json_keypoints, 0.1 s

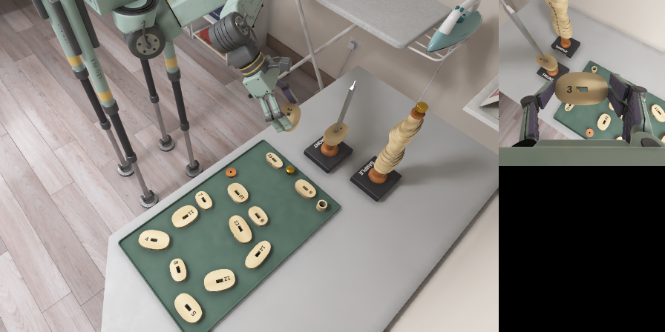R 719 116 294, 57 31 -76, 51 -86 4, 89. Base. Camera 1085 -377 937, -40 40 -83, 67 74 4
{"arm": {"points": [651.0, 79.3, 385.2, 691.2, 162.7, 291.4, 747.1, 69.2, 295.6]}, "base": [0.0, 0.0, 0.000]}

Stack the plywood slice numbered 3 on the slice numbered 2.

{"arm": {"points": [658.6, 145.3, 419.2, 718.5, 212.8, 325.4, 748.3, 116.3, 329.4]}, "base": [-0.1, 0.0, 0.000]}
